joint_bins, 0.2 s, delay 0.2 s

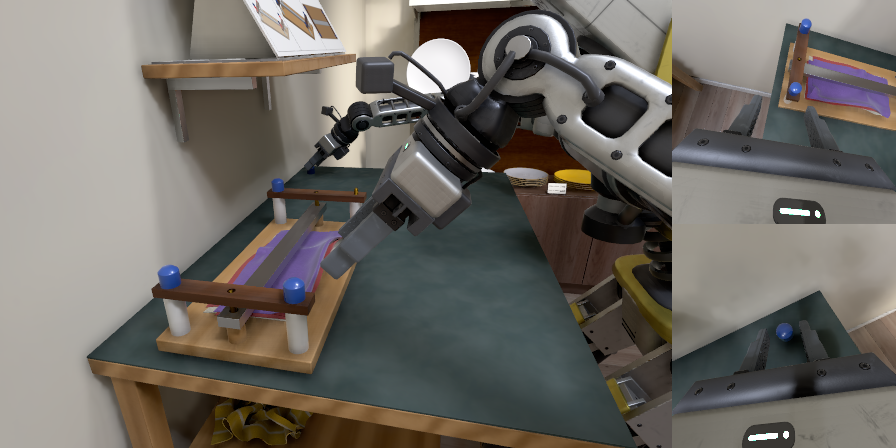R joints 93 49 -98 68 61 -48 -132, 685 -397 31, 71 -19 -68, -25 -97 0, 42. L joints 134 94 -102 123 84 -81 -150, 413 396 170, 67 0 -74, 0 -100 0, 60. Torso joints 257. Base. Camera 335 738 342, 23 -89 -39, -97 -23 -3

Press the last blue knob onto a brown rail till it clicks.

126 126 128 125 128 130 128 89 128 128 128 128 128 128 128 139 128 128 128 128
